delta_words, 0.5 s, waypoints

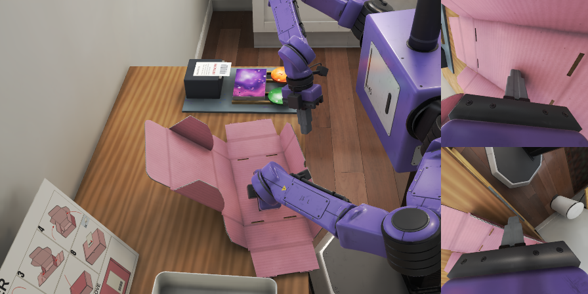R 168 894 1012, 13 96 -26, 79 -25 -56, 0. L 41 963 845, -8 81 57, 9 58 -81, 0. Base. Camera 980, -5 68 73, 100 7 0

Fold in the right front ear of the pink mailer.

R left 11 down 44 away 68 tipnear 13 cw 40 tipright 25 open 1 L right 1 down 5 tipaway 0 B500500500
